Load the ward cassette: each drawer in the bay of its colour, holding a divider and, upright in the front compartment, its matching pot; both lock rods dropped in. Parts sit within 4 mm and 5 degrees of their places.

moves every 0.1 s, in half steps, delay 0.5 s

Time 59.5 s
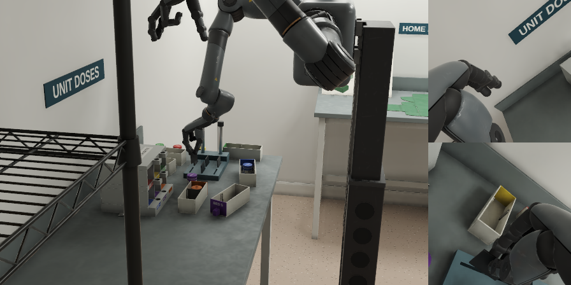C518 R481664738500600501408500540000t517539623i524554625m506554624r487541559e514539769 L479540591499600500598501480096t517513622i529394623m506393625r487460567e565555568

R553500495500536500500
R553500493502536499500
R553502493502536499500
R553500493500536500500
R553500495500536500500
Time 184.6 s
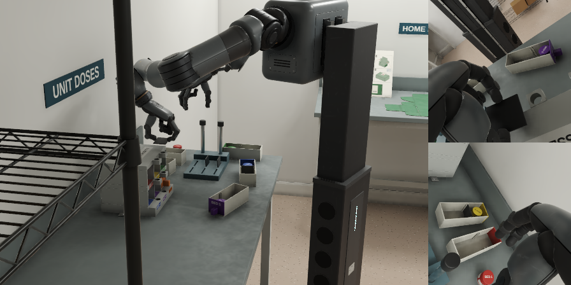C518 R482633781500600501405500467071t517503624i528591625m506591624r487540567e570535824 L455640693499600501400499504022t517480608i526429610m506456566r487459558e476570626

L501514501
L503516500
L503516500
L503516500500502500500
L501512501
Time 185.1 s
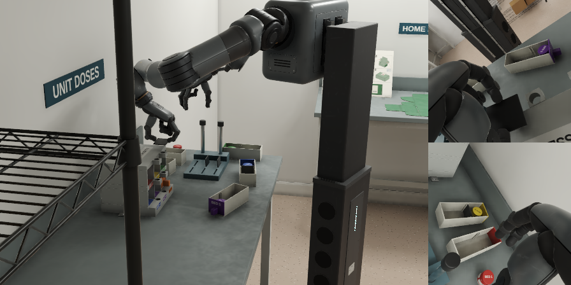C518 R482633781500600501405500467071t517503624i528591625m506591624r487540567e570535824 L455641693499600501400499504022t517480608i526429610m506456566r487459558e476570626

hold
hold
hold
Lt501498500i500503499
Lt501500500i500501500
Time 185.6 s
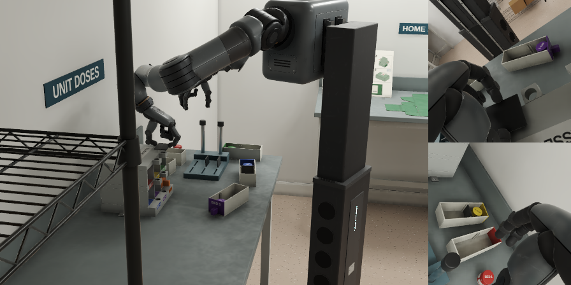C518 R482633781500600501405500467071t517503624i528591625m506591624r487540567e570535824 L456645693499600500400499504022t517480608i526429610m506456566r487459558e476572627

Lt500501500i500499500
Lt499502500i500498500
Lt499503500i500497500
Lt500506502i501493501m500500503r500501503
Lt501506504i501492504m500500506r500501505
Lt501505503m500500506r500501506
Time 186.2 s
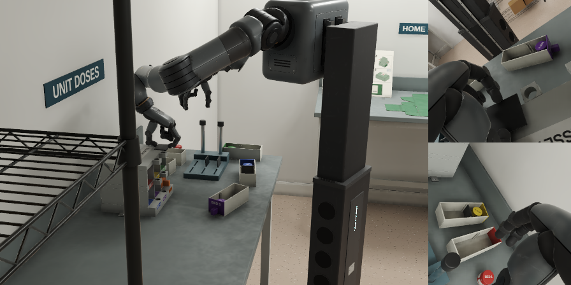C518 R482633781500600501405500467071t517503624i528591625m506591624r487540567e570535824 L456646694499600500400499505022t517481608i526429610m506456566r487459558e476573627

Li500497502m500500505r500500505
Lm500500504
Lt500503501r500500502
hold
hold
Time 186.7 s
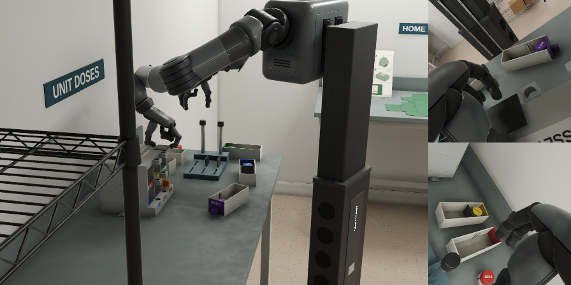C518 R482633781500600501405500467071t517503624i528591625m506591624r487540567e570535824 L456646694499600500400499505030t517486610i527422611m506456568r487460561e476573627

L499490499
L499478499
L499468499
L500464500t500499500
L500460500499498499500
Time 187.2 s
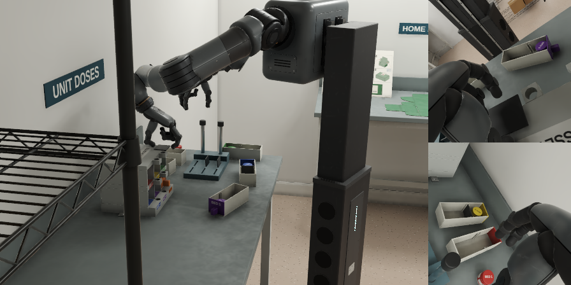C518 R482633781500600501405500467071t517503624i528591625m506591624r487540567e570535824 L456645694499600500400499505034t517488611i527419613m506456575r487460566e476572627

L501462499
L499466499
L499472499
L500484500
hold
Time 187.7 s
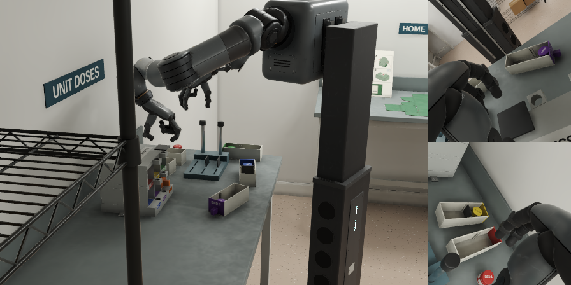C518 R482633781500600501405500467071t517503624i528591625m506591624r487540567e570535824 L456639693499600501400499505036t517490612i527419613m506456575r487460566e476570626

hold
hold
Lt500502502i500497503m500500504
Lt499508508i501489509m500495522
Lt499517511i502481511m500471543
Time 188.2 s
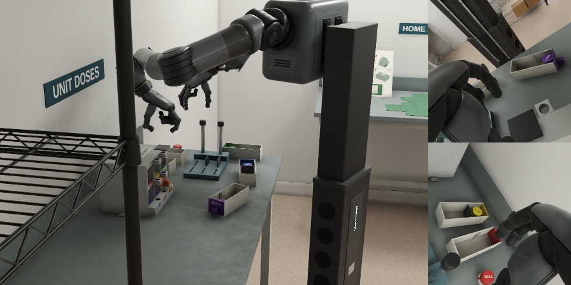C518 R482633781500600501405500467071t517503624i528591625m506591624r487540567e570535824 L456631693500600500400500504035t517489612i527419613m506456575r487460566e475566625

Lt500520507i502481506m500448543
Lt501516502i501490501m500448526
Li500495499m500463507
Lm500482500
hold
Lt500498501i499507502m500503500
Lt500492502i499510502
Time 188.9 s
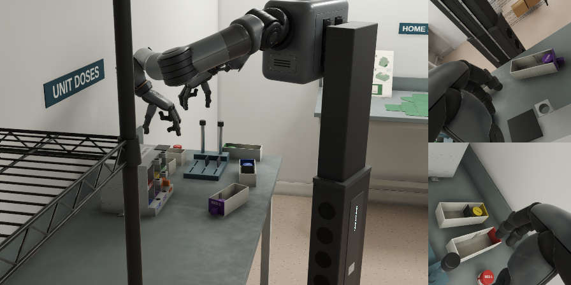C518 R482633781500600501405500467071t517503624i528591625m506591624r487540567e570535824 L456631693500600500400500504073t516505623i529399624m506432618r487460566e475566625

Lt500491502i499507501m500505500
Lt500494501i500503500m500505500
Lm500505500
hold
hold
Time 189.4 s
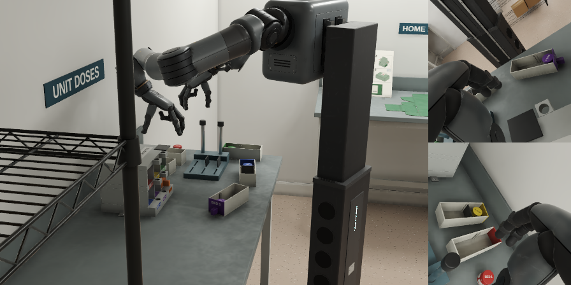C518 R482633781500600501405500467071t517503624i528591625m506591624r487540567e570535824 L456631693500600500400500504096t517512622i529398625m506396625r487460566e475566625

hold
hold
Li500499500
Lt499496501i500502500m500503500r500500499
Lt499499500i500501500m500499500r500500501
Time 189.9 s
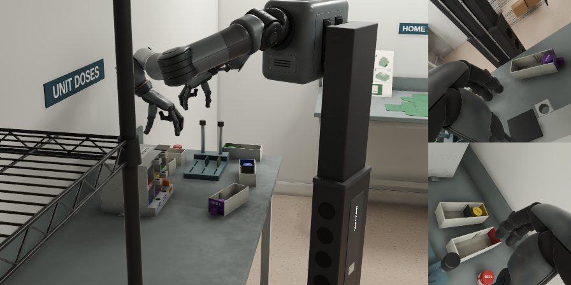C518 R482633781500600501405500467071t517503624i528591625m506591624r487540567e570535824 L456631693500600500400500504085t517505624i528403625m506403625r487460566e475566625

Lt500495501m500502500r500499500
Lt500490501i500503501m500504500r500500498
Lt500487501i500505501m500507500r500500497
R501498499t500502500i500497500m500497500 Lt500504499i500499499m500497500r500500501
R506494486499504499500t500508500i499491500m500492500 Lm500495500
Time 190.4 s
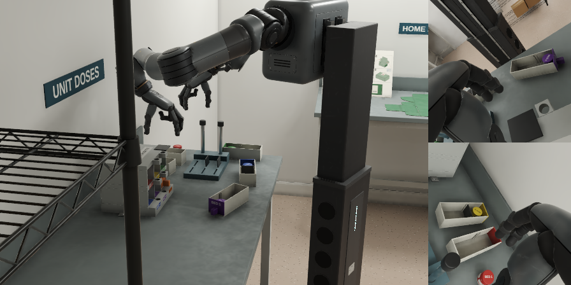C518 R482633781500600501405500467071t517503624i528591625m506591624r487540567e570535824 L456631693500600500400500504082t517503624i528404625m506405625r487460566e475566625

R511492471499510499500t500511500i499488500m500488500
R521498449500516500500t500511500i499488500m500488500
R526508433500520500500t500510500i499488500m500488500e501544504
R529526425500522500500t500509500i499488500m500488500e489562497
R529544425500526500500t500509500i499488500m500488500e483580491
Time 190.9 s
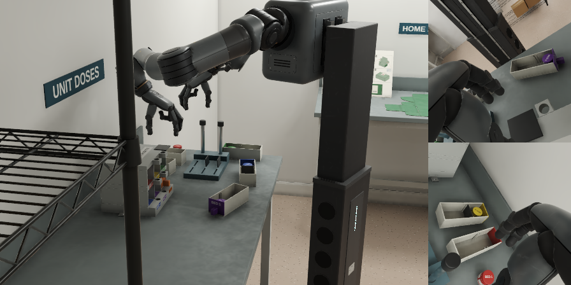C518 R482633780500600501405501468069t517504624i527589625m506589624r487540567e570535824 L456631693500600500400500504073t517496625i528406625m506407625r487460566e475566625

R524566435499528501500t500510500i500495500m500495500e480590484
R518582446499528501500t500510500i500495500m500495500
R514594462500526500500t500503499i500497499m500497499
R511596474500526500500t500501500i500498500m500498500
R508588485500524500500t500501500e495578464
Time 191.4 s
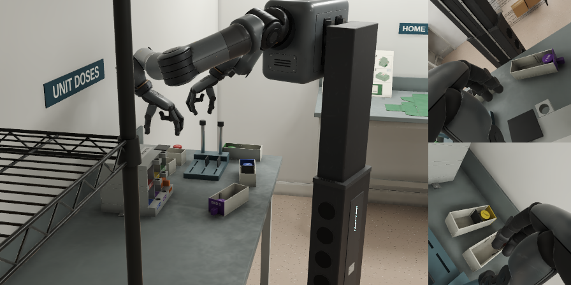C518 R488636764501600501401501484034t517519624i526570625m506570625r487540567e570544824 L456631693500600500400500504083t517503624i528404624m506404625r487459567e475566625

R505578490500522500500t500505499i500498500m500499500r500500499e497562467
R502560496501514501500t500502500i500499500m500499500r500500501e498546474
R501542499500508503500i500501500r500500501e501530483
R500522500i500501500e502514493
hold
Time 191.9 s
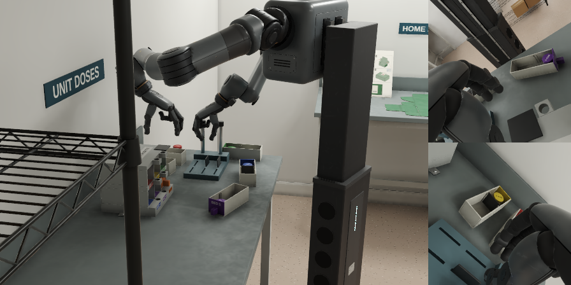C518 R492659753501600500401501510019t517528624i525563624m506564624r487540567e566569817 L456631693500600500400500504083t517503624i528404624m506404625r487459567e475566625

Rr500500499
hold
hold
hold
R499510501500500497500
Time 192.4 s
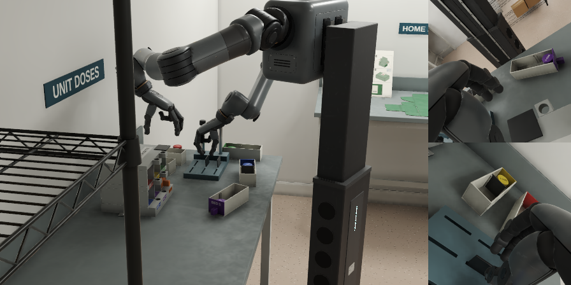C518 R492671752500600500402500519017t517530624i525563625m506563624r487540567e565580811 L456631693500600500400500504083t517503624i528404624m506404625r487459567e475566625

R499520501500502497500
R500524500
R500522500
R500514500
hold
hold
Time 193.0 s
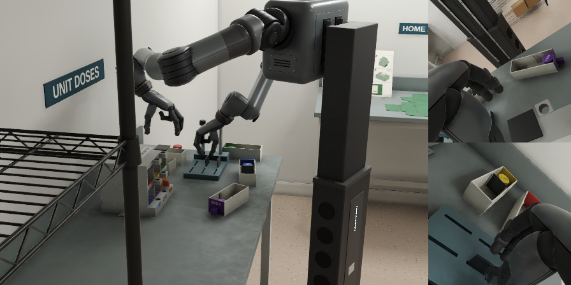C518 R492672752501600500402501519017t517530624i525563625m506563624r487540566e565581811 L456631693500600500400500504083t517503624i528404624m506404625r487459567e475566625

Rt500503500i500498500m500497500
Rt500505500i500495500m500495500
Rt500505500
Rt500505500i500495500m500495500
Rt500505500i500495500m500495500
Rt500505500i500495500m500495500
Rt500505500i499495500m500495500
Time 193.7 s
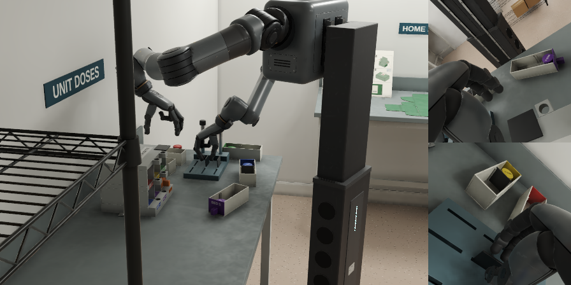C518 R492676752501600500402501520016t517530624i525563625m506562624r487540566e565583809 L456631693500600500400500504083t517503624i528404624m506404625r487459567e475566625

Rt500502499i500499499m500499499
Rt500506497i500498498m500498498r500500499
Rt501510496i500497498m500496497r500500497
R500498500t501511497i500496499
R500482500t501509497r500500497
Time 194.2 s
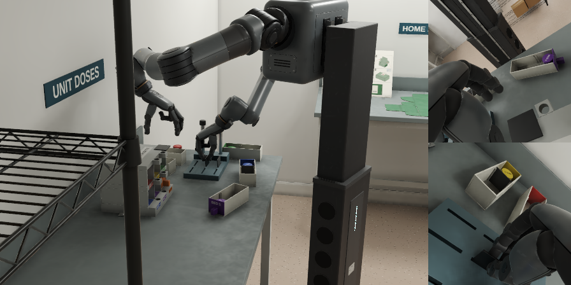C518 R492676752501600500402501520002t517537624i524556625m506555625r487540566e565583809 L456631693500600500400500504083t517503624i528404624m506404625r487459567e475566625

R500464500r500500497
R500452500e495472515
R503444500i500495498r500500497e494466517
R503434503e498460521
R503424503r500501497
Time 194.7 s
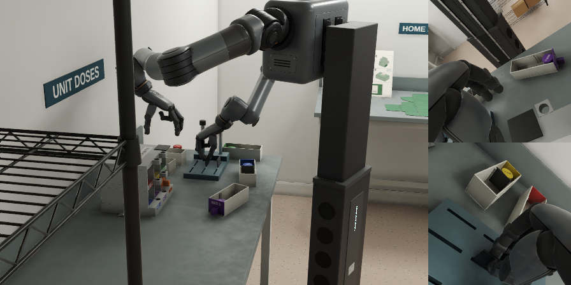C518 R492676752501600500402501520000t517539623i524555624m506554624r487540564e565583809 L456631693500600500400500504083t517503624i528404624m506404625r487459567e475566625

R508412509501502499500
R515402516e516442532
R514402530r500501498e524432535
R511412544e534430534
R504430564500500500500e545434532
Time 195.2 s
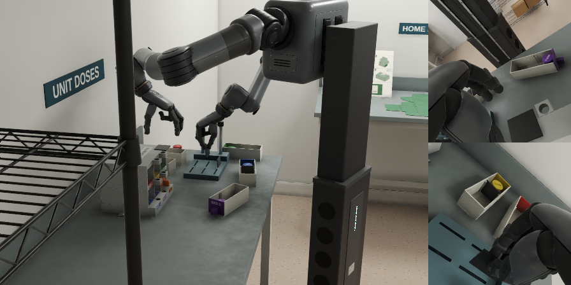C518 R492663752501600500402501520000t517539623i524554624m506554624r487540560e565576814 L456631693500600500400500504083t517503624i528404624m506404625r487459567e475566625

R499452579e553440528
R507474594e564452523
R520494601e577462519
R537518594500502500500e580478514
R553540582e578490508
